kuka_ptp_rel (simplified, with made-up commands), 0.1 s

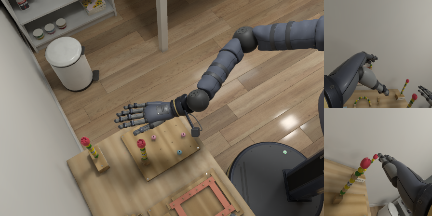R joints 55 24 -69 88 -1 -52 67, 695 -38 204, 52 10 -85, 84 16 53, 29, tips 56 104 75, 26 143 97, 4 153 102, -18 145 98, -40 122 85. L joints 2 18 30 143 39 -63 51, 479 310 410, 75 -54 -38, -66 -62 -42, 96, tips 15 12 123, 21 -106 124, 4 -106 125, -13 -107 122, -28 -104 102. Torso joints 790. Base. Camera 594 351 1154, 3 -44 -90, -100 -2 -3

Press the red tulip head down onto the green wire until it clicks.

R: PTP_REL {A1 -0.36, A2 2.56, A3 -0.08, A4 1.97, A5 0.44, A6 0.52, A7 0.36}
R: GRIP(29.4)
L: PTP_REL {A1 0.10, A2 0.02, A3 -0.08, A4 -0.04, A5 -0.08, A6 -0.06, A7 0.04}
